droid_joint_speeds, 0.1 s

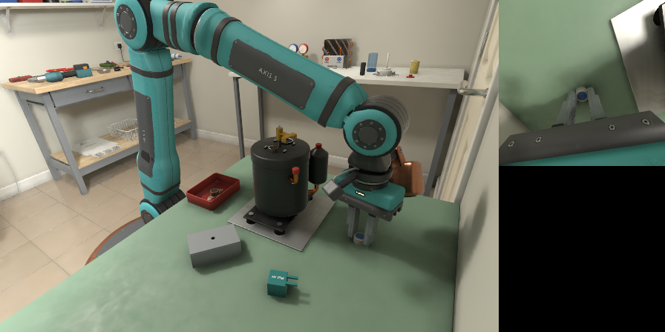R joints 22 7 106 0 66 -77, 660 -245 20, 0 0 -100, -82 57 0, 21. Camera 572 -703 407, -24 86 -46, 97 23 -7

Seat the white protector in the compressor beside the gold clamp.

[0.00, -0.03, -0.07, 0.00, 0.10, 0.00, 0.85]
